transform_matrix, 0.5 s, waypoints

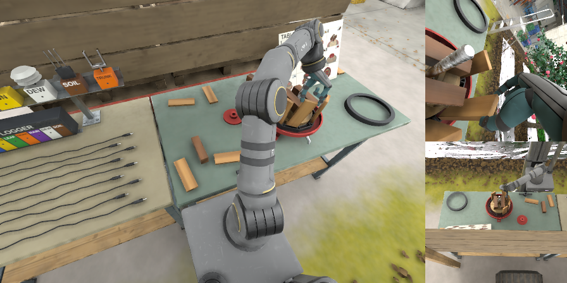R 328 -358 218, -20 23 -95, -56 -82 -8, 28, tips 12 12 104, 12 68 105, 5 38 53. Base. Camera 7 133 638, 54 -20 -82, -34 -94 0
matrix: 0.804 -0.561 -0.196 0.328 -0.519 -0.824 0.227 -0.358 -0.289 -0.081 -0.954 0.218; gripper: 0.028; thumb: 0.012 0.012 0.104; index: 0.012 0.068 0.105; middle: 0.005 0.038 0.053
base: 0.000 0.000 0.000

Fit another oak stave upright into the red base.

matrix: 0.759 -0.563 -0.327 0.327 -0.490 -0.825 0.282 -0.360 -0.428 -0.054 -0.902 0.211; gripper: 0.013; thumb: 0.013 0.024 0.102; index: 0.013 0.057 0.104
